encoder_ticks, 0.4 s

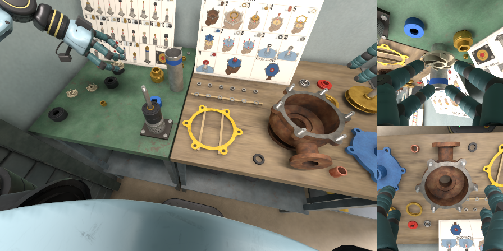R joints 137 61 -102 100 -62 114 132, 402 -299 1120, 0 0 -100, 0 100 0, 112, tips 19 -66 131, 19 66 131, -19 66 131, -19 -66 131. L joints 79 83 -66 100 119 -72 -135, 499 325 997, 34 -57 -75, 86 51 1, 37, tips 18 25 131, 19 -28 131, -19 -15 129, -19 15 128. Torso joints 607. Base. Camera 120 15 1292, 52 11 -85, 21 -98 0
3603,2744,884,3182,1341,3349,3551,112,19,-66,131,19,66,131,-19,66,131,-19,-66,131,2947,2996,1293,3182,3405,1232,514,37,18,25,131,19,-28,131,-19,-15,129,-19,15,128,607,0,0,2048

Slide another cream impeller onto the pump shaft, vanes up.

3604,2742,885,3178,1342,3351,3550,112,19,-66,131,19,66,131,-19,66,131,-19,-66,131,3043,2974,1302,3339,3501,1148,538,22,18,18,130,19,-17,129,-19,-15,128,-19,15,128,605,0,0,2048
